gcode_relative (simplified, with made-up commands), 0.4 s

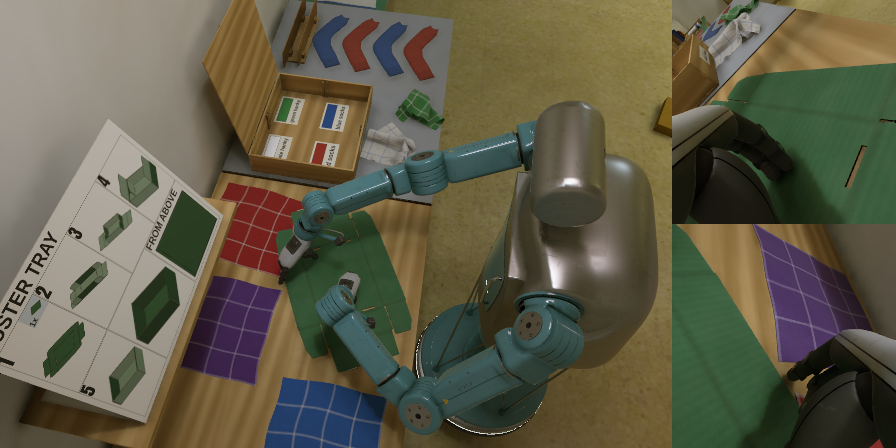R 635 68 21, -5 -7 -100, 61 79 -8, 72, tips 16 -13 123, 16 105 124, 6 44 74. L 476 117 17, 0 0 -100, -4 100 0, 56, tips 15 -11 124, 21 -81 125, 4 -83 125. Base. Camera 375 628 1256, 14 -50 -85, -97 -26 0

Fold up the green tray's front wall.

T1 G91 G1 X-1.7 Y0.2 Z-3.6
T2 G91 G1 X-0.3 Y0.4 Z1.9 A0.0 B0.0 C0.0 S55.9
